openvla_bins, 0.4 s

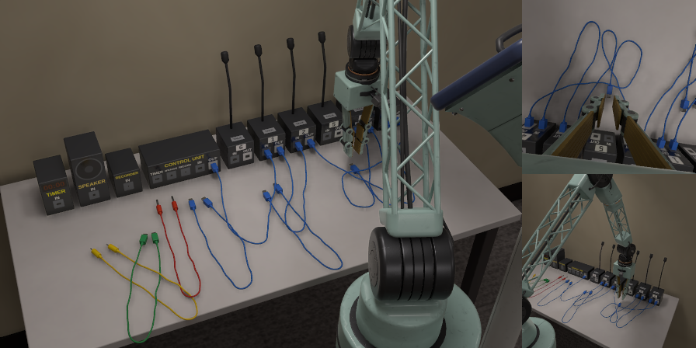R 263 -78 1988, 0 76 65, -91 26 -31, 21. Base. Camera 1317, 0 -76 -65

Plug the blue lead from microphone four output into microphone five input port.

131 158 145 129 124 125 30 128 128 128
